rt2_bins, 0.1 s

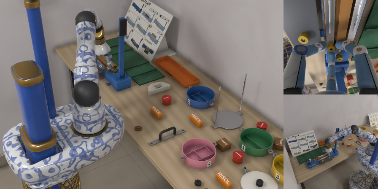R 373 462 74, 12 -13 -98, 85 -50 17, 23, tips 0 -19 146, 17 11 147, -15 12 146. Base. Camera -443 -1284 1245, 42 70 -58, 86 -51 0

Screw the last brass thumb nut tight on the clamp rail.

0 127 128 128 123 135 168 212 128 128 128 128 128 128 128 128 128 128 128 128
